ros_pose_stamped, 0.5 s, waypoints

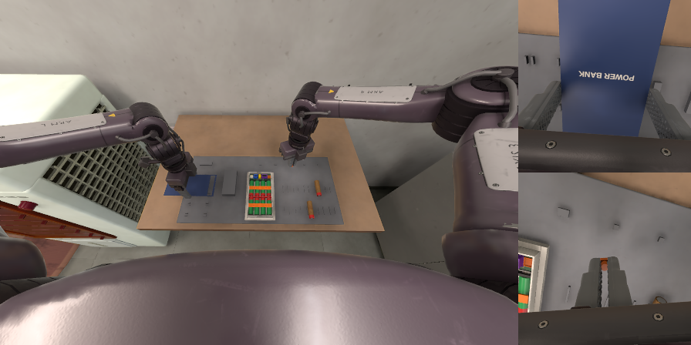R 516 -130 65, 1 0 -100, 34 -94 0, 6. L 423 250 68, 0 0 -100, 100 -2 0, 87. Base. Head 0 58. Camera 126 1 626, 53 0 -85, 0 -100 0
right_pose: {position: {x: 0.5161, y: -0.1299, z: 0.0655}, orientation: {x: 0.985, y: 0.175, z: 0.003, w: 0.000}}
right_gripper: {position: 0.0062}
left_pose: {position: {x: 0.4229, y: 0.2502, z: 0.0679}, orientation: {x: -0.713, y: -0.701, z: 0.001, w: 0.002}}
left_gripper: {position: 0.0875}
base: {forward: 0.0000, left: 0.0000, turn_left: 0.000}
head: {pan: -0.001, tilt: 1.012}

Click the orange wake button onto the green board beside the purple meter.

right_pose: {position: {x: 0.4820, y: -0.0463, z: 0.0631}, orientation: {x: 1.000, y: 0.008, z: 0.001, w: -0.001}}
right_gripper: {position: 0.0000}
left_pose: {position: {x: 0.4227, y: 0.2509, z: 0.0678}, orientation: {x: -0.713, y: -0.701, z: 0.001, w: 0.002}}
left_gripper: {position: 0.0835}
